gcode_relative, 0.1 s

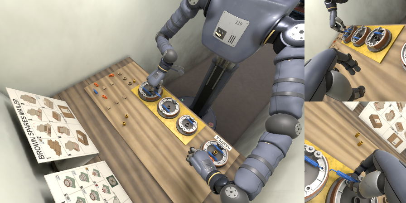R 422 -135 105, 1 0 -100, 100 0 1, 0, tips 15 38 124, 16 58 125, 6 45 63, -10 43 56, -22 42 51. L 565 272 144, 1 -24 -97, 44 87 -21, 31, tips 15 -24 124, 24 -70 125, 7 -70 126, -10 -40 66, -22 -39 60. Base. Camera 806 240 800, -39 -40 -83, -75 66 3

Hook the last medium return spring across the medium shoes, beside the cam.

T1 G91 G1 X-9.2 Y21.4 Z-1.0 A0.0 B0.0 C0.0 S0.4
T1 M100 (thumb) 0.4 -1.8 0.9
T1 M100 (index) -0.4 2.2 0.7
T2 G91 G1 X0.0 Y0.0 Z0.0 A0.0 B0.0 C0.0 S31.2
